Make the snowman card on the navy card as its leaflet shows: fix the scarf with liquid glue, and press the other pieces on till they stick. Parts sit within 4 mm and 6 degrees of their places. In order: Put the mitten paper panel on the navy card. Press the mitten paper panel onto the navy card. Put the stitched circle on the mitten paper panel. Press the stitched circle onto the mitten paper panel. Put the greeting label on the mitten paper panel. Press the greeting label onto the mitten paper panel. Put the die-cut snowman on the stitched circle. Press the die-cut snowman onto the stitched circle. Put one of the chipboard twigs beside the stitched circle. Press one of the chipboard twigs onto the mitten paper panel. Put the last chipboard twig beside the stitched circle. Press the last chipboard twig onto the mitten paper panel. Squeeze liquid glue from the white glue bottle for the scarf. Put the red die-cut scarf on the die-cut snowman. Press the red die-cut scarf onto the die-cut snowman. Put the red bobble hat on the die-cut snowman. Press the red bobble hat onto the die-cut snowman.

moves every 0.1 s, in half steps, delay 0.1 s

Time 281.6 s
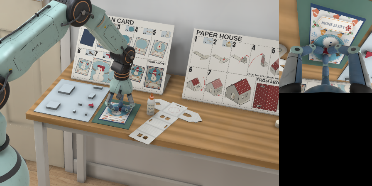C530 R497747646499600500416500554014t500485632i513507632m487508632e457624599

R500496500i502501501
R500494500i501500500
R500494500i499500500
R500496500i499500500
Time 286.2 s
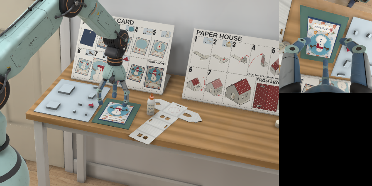C530 R490734644499599486416507554105t500437650i551529650m449530650e451617599

hold
hold
hold
R494500500t500512500i490494500m510495500
R490500502t500513500i490494500
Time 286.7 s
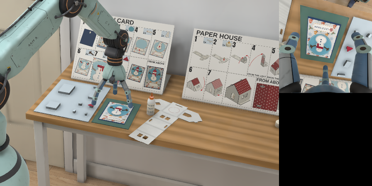C530 R490734644499599486416507554142t500418647i571541647m429541647e451617599

R488500503500498500500t500511499i491495499m509495499
R489500505502496499500t500507499i492495499m508495499
R489500505503494501500t500505500i491495500m508495500
R488500503503492501500t500505500i490494500m509494500
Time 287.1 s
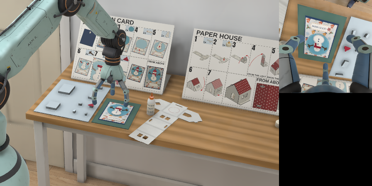C530 R488734645500599487415507552119t500432647i559534647m442534647e449616599

R488502503503492501500t500505500i489494500m510494500
R488500503502492499500t500507500i490494500m509495500
R488500503502492499500t500508500i490494500m510495500
R488500503503494501500t500508500i490494500m510494500
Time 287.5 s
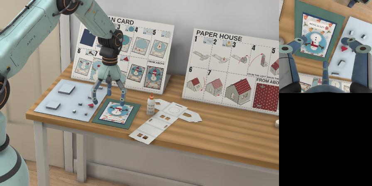C530 R485734646500599488412506547096t500439647i546527647m453527647e448615599

R489500505503494501500t500508500i490494500m510494500
R489500505503492501500t500508500i490494500m510494500
R488502503501492502500t500508500i489494500m511494500
R488502503500492500500t500511500i489494500m511494500
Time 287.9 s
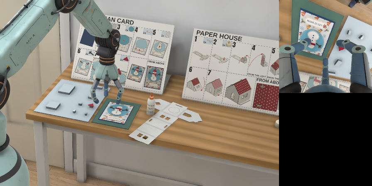C530 R483734647500600490410504542072t500450647i535520647m464521647e447613599

R488500503502492499500t500512500i489494500m511493500
R488500503503492501500t500512500i489494500m511493500
R488500503503492501500t500512500i495497500m505497500
R488500503503492501500t500513500i495497500m506497500
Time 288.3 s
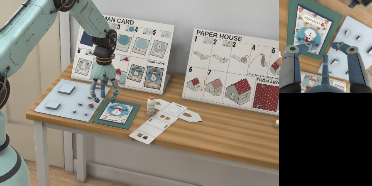C530 R480734647500600491407503537043t500463647i522513647m477513647e446612599

R488500503503492501500t500513500
R491500504503494501500t500502499i496498498m505497498
R489500505503492501500t500503498i493496497m508496497
R488500503502492499500t500502499i498499499m503498499
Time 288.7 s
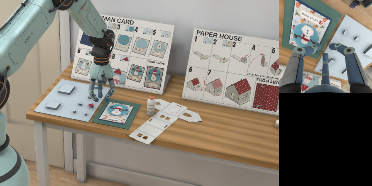C530 R478734648500600493405502531026t500477647i517510647m483510647e444611599

R488500503502492499500t500507499i496497499m504497498
R488502503503492501500
R488502503503492501500
R488500503503492501500t500499501i504503502m495503502
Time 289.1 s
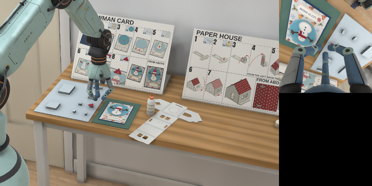C530 R475735649500600495403502525015t500482645i513507645m488507644e443610599

R488500503503492501500
R488500503503494501500
R489500505502494499500t500499501
R489502505502492499500
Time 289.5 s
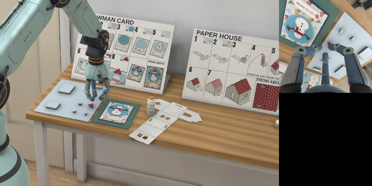C530 R472735650500600497402501520021t500481646i516509646m484509646e442609599

R488502503503492501500
R488502503503492501500
R488504503503492501500
R490504502503492501500
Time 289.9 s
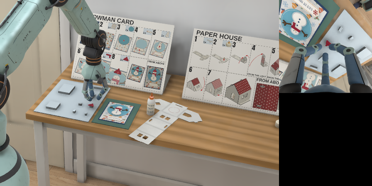C530 R470735650500600499401500514023t500480647i516510647m483509646e441609599

R491506504502494499500
R493508503500496500500
R496510500
R498510501500498500500
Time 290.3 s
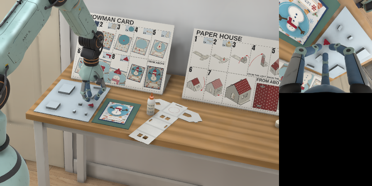C530 R468736651500600500400500509023t500480647i516510647m483509646e440609600

hold
hold
hold
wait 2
R501510493
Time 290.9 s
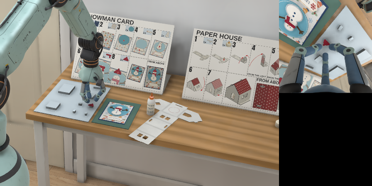C530 R467738651500600500400500508023t500480647i516510647m483509646e440610600

R504520488
R504524490
R501524493
R501520497
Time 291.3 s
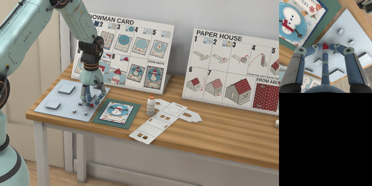C530 R468741649500600500400500508023t500480647i516510647m483509646e441611601

R502512499
hold
hold
R498502501t500505500i496497500m504498500
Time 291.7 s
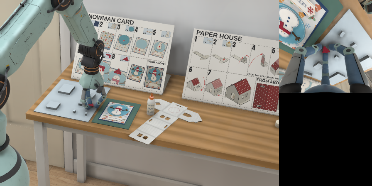C530 R468744649500600500400500508023t500480647i516510647m483509646e442613602

hold
Rt500505500i496497500m504498500
Ri499499500
Rt500503498i496498498m503498498
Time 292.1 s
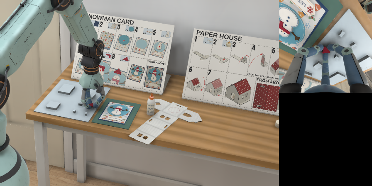C530 R468744649500600500400500508014t500485647i513507647m486508647e442613602

hold
Ri496498498m504498498
Rt500503500
hold
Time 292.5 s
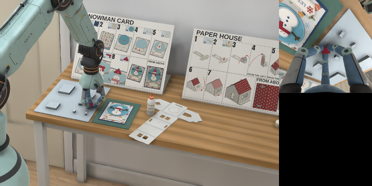C530 R468744649500600499400500508012t500486646i512507646m487507646e442613602

hold
hold
R500500500
R500498500
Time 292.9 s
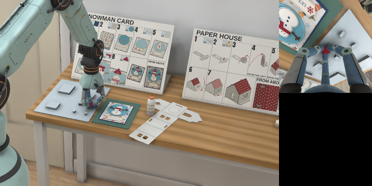C530 R468744649500600500400500508012t500487647i512507646m487507646e442613602

R500496500
R500496500
hold
hold
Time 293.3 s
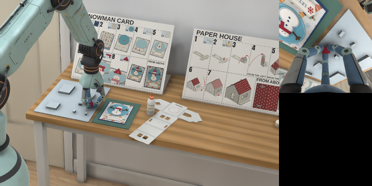C530 R468743649500600500400500508012t500486647i512507646m487507646e442613601

Rt500503498i497498499m503500499
hold
hold
R500498500503500501500
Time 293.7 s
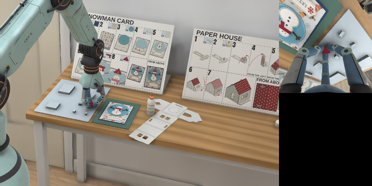C530 R468743649500600500400500508012t500487646i512507646m488507646e442613601

R502498499
hold
Rt500501500i497499499m501499500
Ri499500500
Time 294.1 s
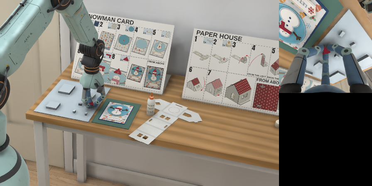C530 R468743649500600501400500508012t500487646i512507646m488508646e442612601

Rt500499500m500499500
Rt500501499i497498498m502499499
hold
hold
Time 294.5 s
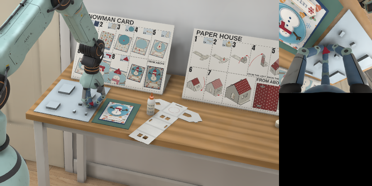C530 R468743649500600501400500508012t500487646i512507646m487507646e442612601

Ri497499499
hold
hold
R500502500t500504498i494497497m506497497
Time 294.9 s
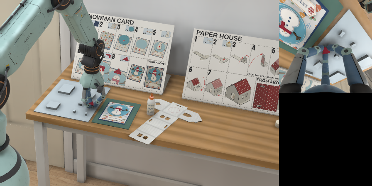C530 R468743649500600501400500508012t500487646i512507646m487507646e442612601

R500504500t500505498i493496496
Rm507496496
Rt500503499i496497498m504498498
Rt500501500i499500500m501500500
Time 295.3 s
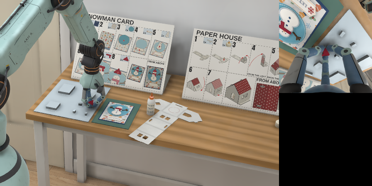C530 R468743649500600501400500508008t500489645i510506645m489506645e442613601

Rt500498500i501501500m499501500
Rt500496500i503502500m497502500
hold
R500502500
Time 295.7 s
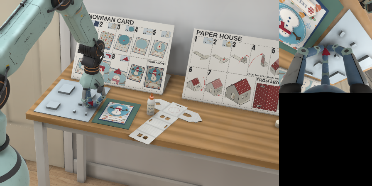C530 R468744649500600501400500508013t500486645i512507645m487507645e442613601

Rt500499500i502501500
Rt500498501i502501501m499501501
Ri502501501
Rt500498501m499501501
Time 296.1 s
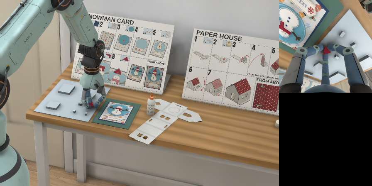C530 R468744649500600501400500508018t500484646i514509646m485508646e442613601

hold
Rt500499500i501500500
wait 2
R498500501500504500500
R496498502500508500500
hold
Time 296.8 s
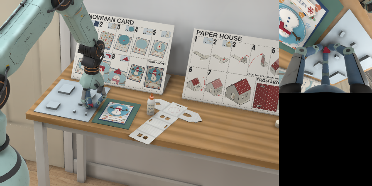C530 R468744649500600501400500510020t500482646i516509646m484509646e442613601

hold
hold
Rt500504500i496498500m504498500
hold
Rt500504500m504498500
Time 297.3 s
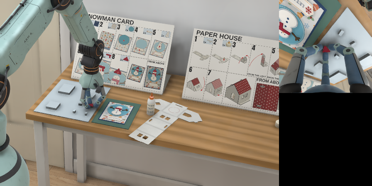C530 R468743649500600501401500512019t500483646i515509646m485509646e442612601

Rt500501499i498499499m502499499
hold
hold
hold
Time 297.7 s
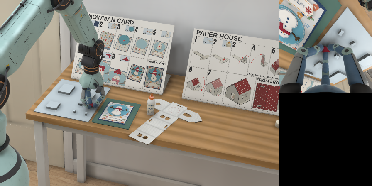C530 R468743649500600501401500512014t500485646i513508646m487507646e442612601

hold
R500492500
R504482500t500501500
R516470502500496500500
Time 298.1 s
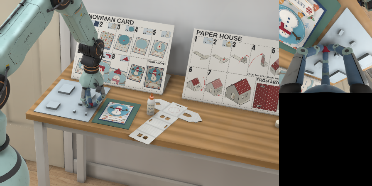C530 R468742649500600501401500512014t500485646i513508646m487507646e442612601

R535466505500492500500
R566478507500488500500
R591496510500484500500
R593506511500482500500i498499499
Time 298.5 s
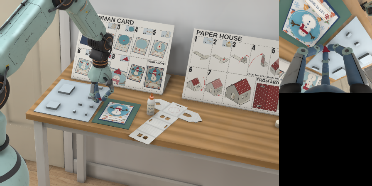C530 R479737650500600501400500505014t500485646i513508646m487507646e445611599

R584506511500482500500
R563508506499486498500
R541512505499490498500
R520512502500492500500
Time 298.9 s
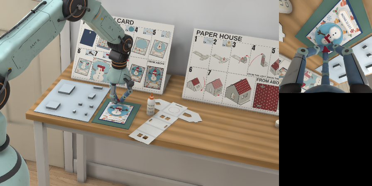C530 R495738652499600500400499493014t500485646i513507646m487507646e453620599

R507510501
hold
R500502500
hold
hold
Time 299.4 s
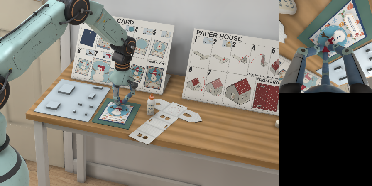C530 R497740652499600500401499490014t500485646i513507646m487507646e455623599

hold
R499506498m502499499
R498512496
R498510496
R499506498
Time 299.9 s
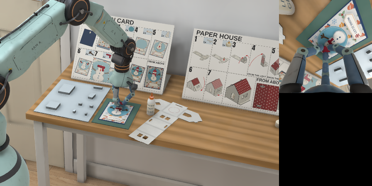C530 R497742652499600500401499490014t500485646i513507646m487507646e455623599

R500504500
Ri499499500m501499500
hold
Rt500499500i501501500m499501500
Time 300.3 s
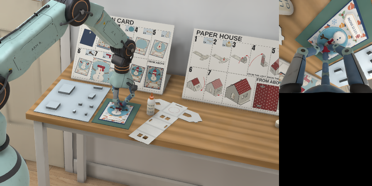C530 R497742652499600500401499490014t500485646i513507646m487507646e455624600

Rt500497500i503502500m497502500
Rt500497500
hold
Rt500499500
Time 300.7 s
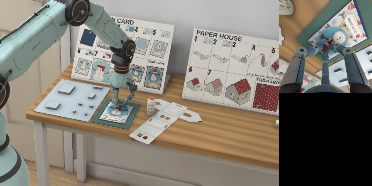C530 R497742652499600500401499490020t500482646i516509646m484509646e455624600

Rt500499500
Rm499501500
R500498500
hold
R500496500
R500494500
R500494500
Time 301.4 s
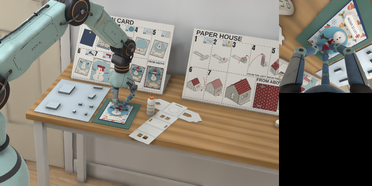C530 R497742652499600500401499490022t500481646i516509647m483510647e455624599

R500496500
hold
R500498500
hold
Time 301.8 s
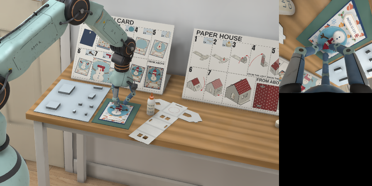C530 R497741652499600500401499490022t500481646i516509647m483510647e455623599

hold
hold
R502500506513500495500
R504500509521500489500
R505498511518500491500
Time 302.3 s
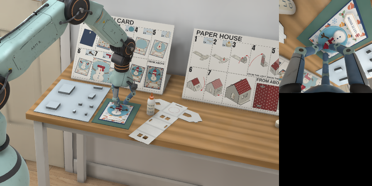C530 R497741652501600504400501490022t500481646i516509647m483510647e455622599

R503500514511500495500
R504506509
R501508502
R500508500
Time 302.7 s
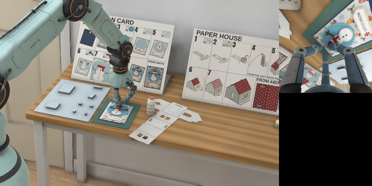C530 R498741655505599513401507490022t500481646i516509647m483510647e454620598

R500508500
R500506500
R499508498
Ri502501501
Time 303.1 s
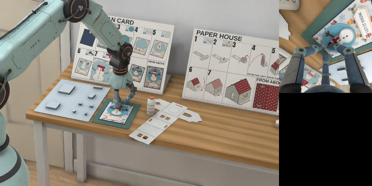C530 R498742655505599513401507490022t500481646i515509646m483510647e455620598

hold
Ri504502502
Ri504503502
Ri505503503
hold
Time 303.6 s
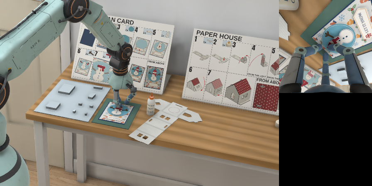C530 R498743655505599513401507490021t500481646i514508645m483510647e455620598

Ri506504503
hold
R498504501i507504504
R500498500
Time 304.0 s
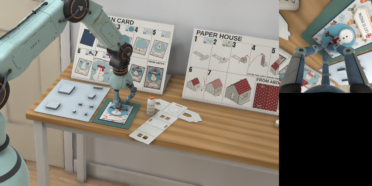C530 R498743655506599513401507490021t500481646i515508645m483510647e455620598

R500494500i508505504
R499494498
R499494498
R499496498
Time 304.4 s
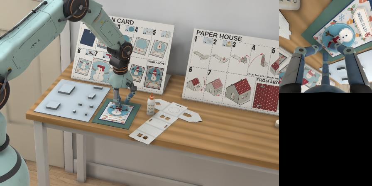C530 R498741655505599513401507490025t500481646i520511648m483510647e454620598

Ri501500500
Ri496498498
Ri495497497
hold
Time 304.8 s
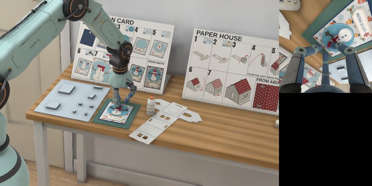C530 R498741654505599513401507490025t500481646i520512648m483510647e454619597

Ri498499499
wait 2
R500504500
R500508500
R500508500
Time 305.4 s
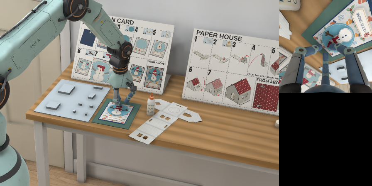C530 R498741654505599513401507490023t500481646i517510646m483510647e454619598

R499508498
R497508497
R497510499
hold
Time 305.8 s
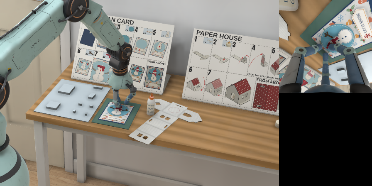C530 R498743654505599513401507490022t500481646i516509645m483510647e454620598

R500508500i502502502
Ri503502503
Ri503503503
Ri504503504
Ri505504504
Ri506504504
hold
Ri507505504
Ri508505504
R500506500t500498500i510506504m499501500
